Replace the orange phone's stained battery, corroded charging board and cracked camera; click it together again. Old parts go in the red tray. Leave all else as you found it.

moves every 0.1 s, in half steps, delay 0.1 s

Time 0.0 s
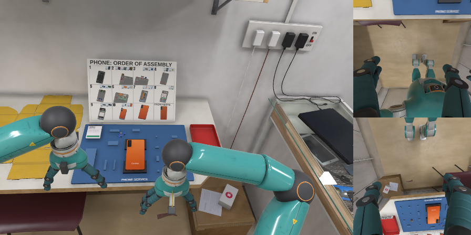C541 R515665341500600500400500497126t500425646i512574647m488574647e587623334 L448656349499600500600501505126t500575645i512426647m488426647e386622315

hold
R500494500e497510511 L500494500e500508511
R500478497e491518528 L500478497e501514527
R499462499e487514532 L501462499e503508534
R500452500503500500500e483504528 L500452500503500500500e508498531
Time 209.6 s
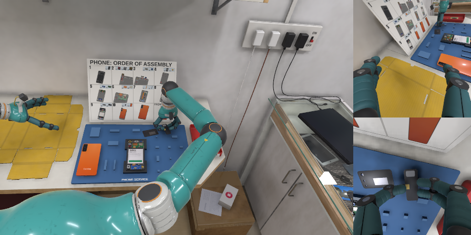C541 R512705464502600501593498537019t500481629i512517631m488517630e550648399 L391674438565551556556518419126t500575645i512426647m488426647e314644341

hold
hold
hold
hold
R499480499
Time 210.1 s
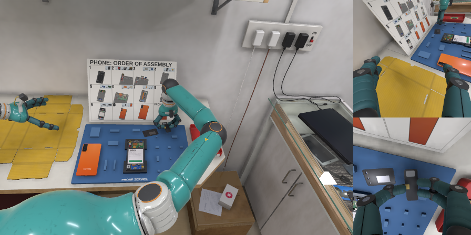C541 R512703464502600501593498536019t500481629i512517631m488517630e550647399 L391674438565551556556518419126t500575645i512426647m488426647e314644341

R494462491500498500500
R483466466500478500500
R469484438500456500500e528480477
R459494419500444500500
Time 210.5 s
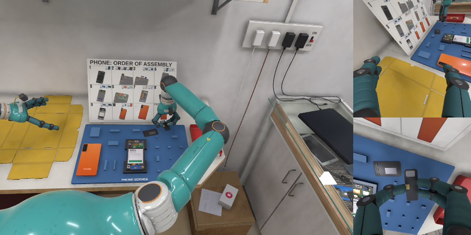C541 R509696456501600501586498552019t500481629i512517631m488517630e553643397 L391674438565551556556518419126t500575645i512426647m488426647e314644341

R454498411499440499500
R451500408497438500500
R451500408497436500500
R454500408497438500500
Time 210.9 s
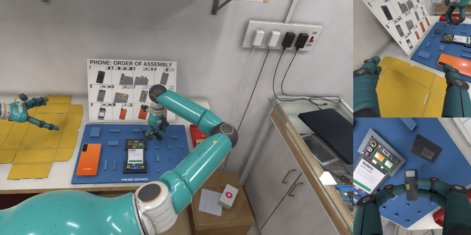C541 R499696439502600502558498582019t500481629i512517631m488517630e557642393 L391674438565551556556518419126t500575645i512426647m488426647e314644341

R452500407499438501500
R451500408499438501500
R454502414497440500500
R461506426497450500500e490498510
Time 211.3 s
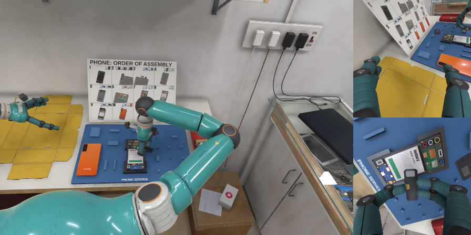C541 R489696419501600502514498599019t500481629i512517631m488517630e558642392 L391674438565551556556518419126t500575645i512426647m488426647e314644341

R469512441497462500500
R479520459499480501500
R487526476499494501500
R494520489
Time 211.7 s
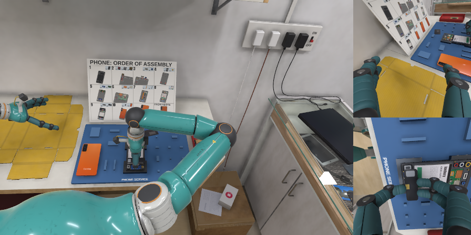C541 R482700407501600501490499600019t500481629i512517631m488517630e556643394 L391674438565551556556518419126t500575645i512426647m488426647e314645341

hold
R500500500
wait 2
R500512500
R500524500500500503500
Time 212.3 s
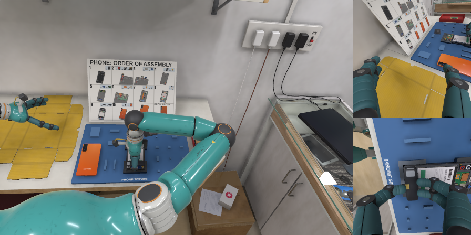C541 R482701407500600501490499600019t500481629i512517631m488517630e556644395 L391674438565551556556518419126t500575645i512426647m488426647e314645341

R500522500
R500514500500502503500
R499510499
R500508500500500500500i500498499m500498500
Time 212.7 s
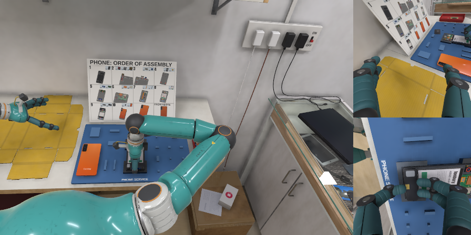C541 R482706406499600501491499600019t500481629i512516631m488517630e557646394 L391674438565551556556518419126t500575645i512426647m488426647e314645341

R500504500t500501500i500499500m500499500
Rt500499500i500501500m500501500
Rt500497500i500502500m500502500
Rt500496500i500504500m500504500
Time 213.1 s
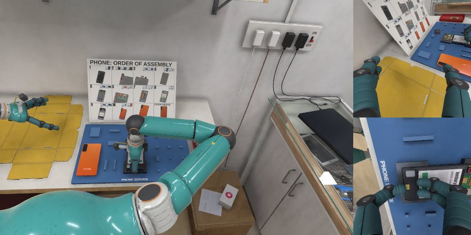C541 R482706406499600501491499600019t500481629i512517631m488517630e556646394 L391674438565551556556518419126t500575645i512426647m488426647e314645341

Ri500504500m500504500
Rt500498500m500504500
hold
Rm500501500
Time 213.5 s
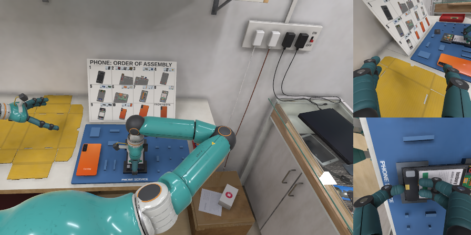C541 R482706406499600501491499600027t500476629i512520630m488521630e556646394 L391674438565551556556518419126t500575645i512426647m488426647e314645341

Ri500501500
hold
R500494500
R500486500t500505500i500496500m500497500
R500482500t500506500i500495500m500496500
R501480501i500495500
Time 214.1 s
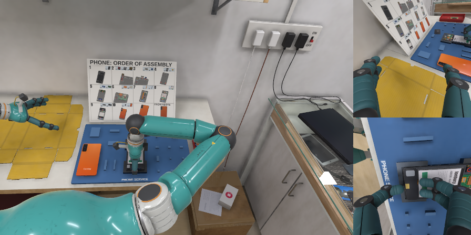C541 R482704406499600501491499600024t500478629i512519630m488520630e557645394 L391674438565551556556518419126t500575645i512426647m488426647e314645341

R500480503500500497500t500503500i500495500m500496500
R500480503t500502500i500496500m500496500
R500488500500500497500t500503500m500496500
Rt500503500
